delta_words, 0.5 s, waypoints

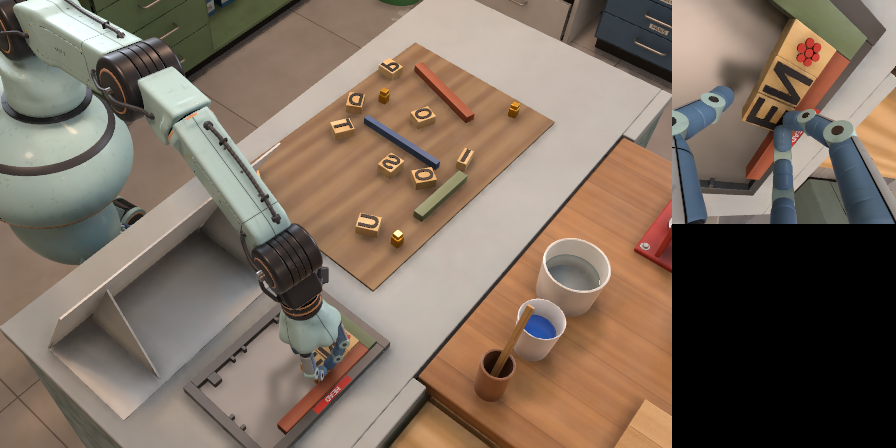R -12 1075 556, 19 97 -13, 72 -23 -65, 34, tips 0 -59 147, 7 3 146, -8 3 146. Base. Camera 1116, 1 79 62, 100 -1 0

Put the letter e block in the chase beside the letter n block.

R tipaway 0 close 2t500511500i501502501m498505503 B500500500
